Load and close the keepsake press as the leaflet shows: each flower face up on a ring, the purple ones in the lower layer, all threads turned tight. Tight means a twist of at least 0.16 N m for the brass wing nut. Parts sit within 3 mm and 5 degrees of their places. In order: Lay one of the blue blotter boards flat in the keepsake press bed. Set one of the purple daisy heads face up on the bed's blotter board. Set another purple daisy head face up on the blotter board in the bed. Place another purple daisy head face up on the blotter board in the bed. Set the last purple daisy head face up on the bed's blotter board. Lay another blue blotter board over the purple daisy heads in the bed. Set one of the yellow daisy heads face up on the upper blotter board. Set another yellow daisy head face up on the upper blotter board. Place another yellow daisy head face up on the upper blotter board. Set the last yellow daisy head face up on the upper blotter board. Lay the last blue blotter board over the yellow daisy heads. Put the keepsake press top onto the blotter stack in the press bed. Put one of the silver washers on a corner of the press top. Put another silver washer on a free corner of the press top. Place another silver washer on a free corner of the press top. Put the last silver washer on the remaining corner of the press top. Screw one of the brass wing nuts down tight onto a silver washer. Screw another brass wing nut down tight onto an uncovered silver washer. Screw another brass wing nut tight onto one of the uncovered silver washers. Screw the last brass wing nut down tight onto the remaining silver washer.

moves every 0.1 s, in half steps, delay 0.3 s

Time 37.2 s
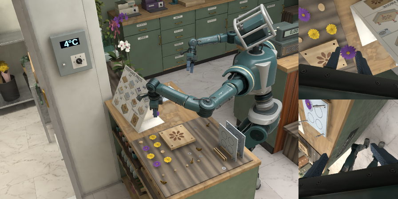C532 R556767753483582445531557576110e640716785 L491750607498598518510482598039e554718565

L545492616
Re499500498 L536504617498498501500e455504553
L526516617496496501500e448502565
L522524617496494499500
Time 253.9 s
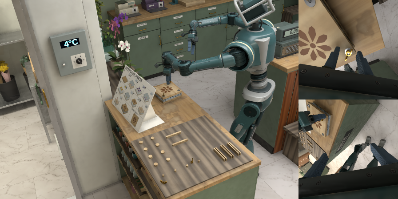C532 R561742783483582445531557576110e646692815 L515776735500600500519500598043e540712665

L499500498500392500500e500504500
L500500500500390500500
L500500500500392500500
L502500499500392500500
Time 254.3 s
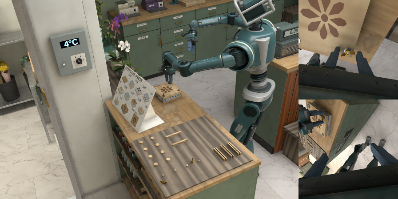C532 R561742783483582445531557576110e646692815 L515776735499600500440500580043e540713665

L500500500500392500500e502504501
L500502500500392500500
L500500500500392500500
L500500500500392500500
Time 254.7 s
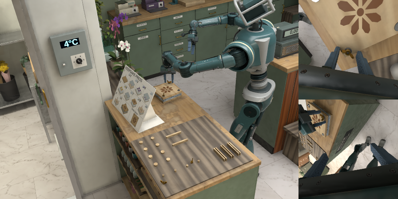C532 R561742783483582445531557576110e646692815 L515775735499600499400499509043e541715666

L500500500502392499500e501506498
L500500500502392499500
L500500500500392500500
L502502501500392500500
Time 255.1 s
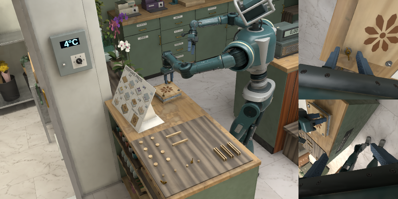C532 R561742783483582445531557576110e646692815 L515776735500600499426499432043e541716666

L502500501500392500500
L500500500500392500500e502506501
L500500500500392500500
L500500500500392500500
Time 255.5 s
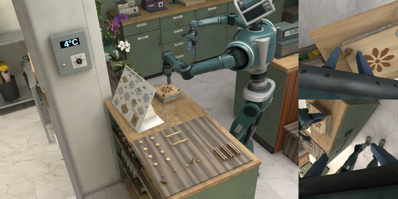C532 R561742783483582445531557576110e646692815 L515776735500600499501499400043e542719666

L500500500500392500500
L500500500500392500500e502508501
L501500502500394500500
L500500500500402500460
